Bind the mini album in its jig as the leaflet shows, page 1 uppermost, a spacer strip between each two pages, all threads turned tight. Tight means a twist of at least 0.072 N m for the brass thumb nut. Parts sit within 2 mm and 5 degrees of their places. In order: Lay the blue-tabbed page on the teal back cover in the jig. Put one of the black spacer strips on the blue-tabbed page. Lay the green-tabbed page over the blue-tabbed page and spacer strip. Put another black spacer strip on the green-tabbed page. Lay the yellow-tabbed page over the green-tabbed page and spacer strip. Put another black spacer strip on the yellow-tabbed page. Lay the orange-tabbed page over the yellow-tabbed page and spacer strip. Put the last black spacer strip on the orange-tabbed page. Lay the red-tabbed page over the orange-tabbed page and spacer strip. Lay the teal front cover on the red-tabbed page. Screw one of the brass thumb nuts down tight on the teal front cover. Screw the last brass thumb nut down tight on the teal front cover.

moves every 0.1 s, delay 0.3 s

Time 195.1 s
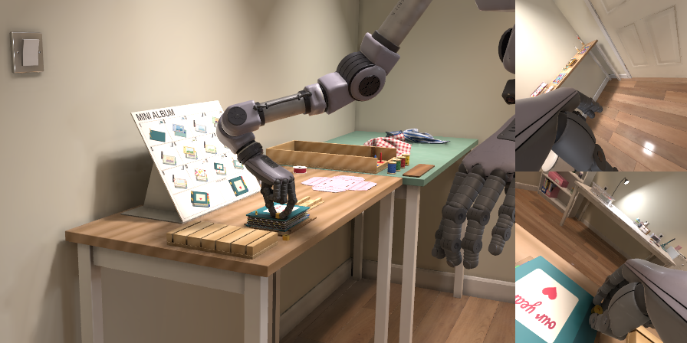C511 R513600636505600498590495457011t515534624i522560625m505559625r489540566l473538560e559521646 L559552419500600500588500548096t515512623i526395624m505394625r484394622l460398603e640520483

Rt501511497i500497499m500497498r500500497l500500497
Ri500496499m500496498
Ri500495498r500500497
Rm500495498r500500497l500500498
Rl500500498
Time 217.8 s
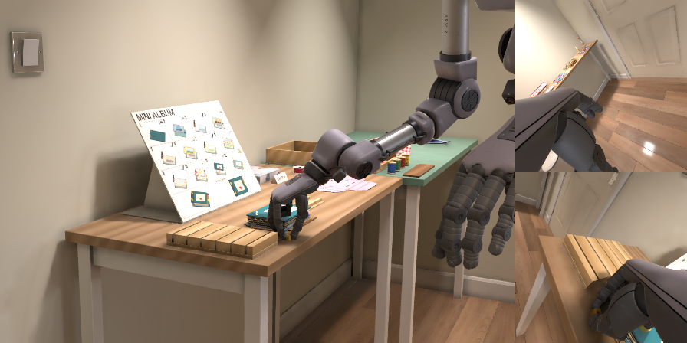C511 R517608618495600499401495487008t514531625i521554625m505555625r489540560l473537555e615532647 L559552419500600500588500548096t515512623i526395624m505394625r484394622l460398603e640520483

R496491501502495499500
R493487503504489496500t501511497i500494498m500495498r500501499l500501498
R487487504507480493500
R484489504509472490500
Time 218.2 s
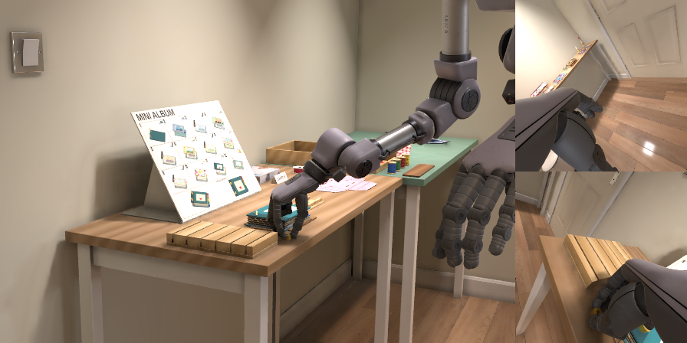C511 R517607618496600500401496485008t515532625i521555625m505555625r488541557l473538553e615532647 L559552419500600500588500548096t515512623i526395624m505394625r484394622l460398603e640520483

R481489506509464488500r500501499l500501499
R481490507508460487500
R482491509505458487500
R484492510502457487500
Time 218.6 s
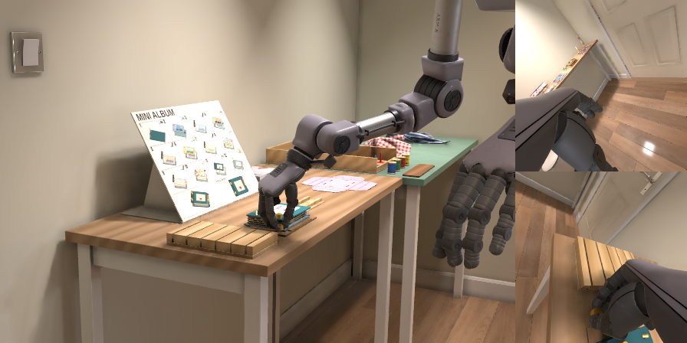C511 R512602621505599511412510454008t514532625i521555625m505555625r488542557l472539551e606532652 L559552419500600500588500548096t515512623i526395624m505394625r484394622l460398603e640520483

R484491513499456488500
R485492515496457489500
R486493517492458491500
R487493518488459492500
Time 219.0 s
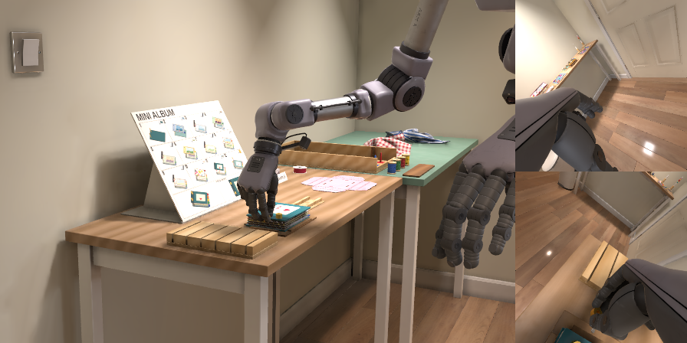C511 R505599625512596523458526413008t514532625i521555625m505555625r488543556l472540551e585528657 L559552419500600500588500548096t515512623i526395624m505394625r484394622l460398603e640520483

R489494519485461495500
R491496520484464498500
R494499520485472501500
R497502518487477503500
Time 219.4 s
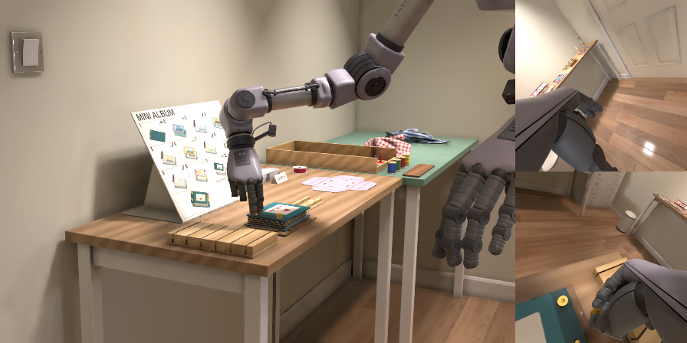C511 R499595632510598517520515403008t514532625i521555625m505555625r488543556l472540551e564521655 L559552419500600500588500548096t515512623i526395624m505394625r484394622l460398603e640520483

R498503514491485503500
R500503508495491502500
R500501504498496501500
hold
